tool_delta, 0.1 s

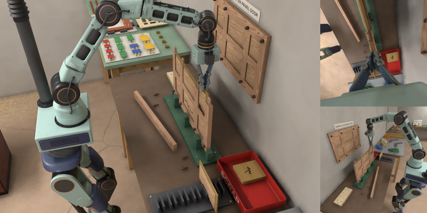R 144 812 1159, -1 100 -3, 96 1 27, 4. Base. Camera 1953, -3 62 79, 100 5 0

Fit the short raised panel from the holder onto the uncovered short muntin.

R500501522500500500496 B500500500
